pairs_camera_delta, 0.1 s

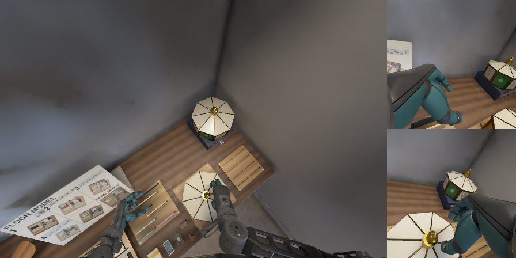R 85 280 680, -11 32 94, 6 -94 33, 51, tips 15 14 124, 23 80 125, 6 80 125, -10 40 66. L -219 312 685, 66 -8 75, 47 82 -32, 32, tips 15 -14 124, 15 -79 126, 6 -44 75, -10 -40 66. Base. Head -7 69. Camera 1739, 0 -36 -93

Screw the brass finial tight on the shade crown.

R: position x=+43 y=-10 z=+9 rotation rx=+0.0 ry=-8.3 rz=+3.2 grip=+1 thumb thumb_x=+0 thumb_y=+0 thumb_z=+0 index index_x=+0 index_y=+0 index_z=+0 ring ring_x=+0 ring_y=+0 ring_z=-1 | L: position x=+1 y=+0 z=+0 grip=+1 thumb thumb_x=+0 thumb_y=+0 thumb_z=+0 index index_x=+0 index_y=+0 index_z=+0 middle middle_x=+0 middle_y=+0 middle_z=+0 ring ring_x=+0 ring_y=+0 ring_z=+0 | base forward=+0 left=+0 turn_left=+0.0
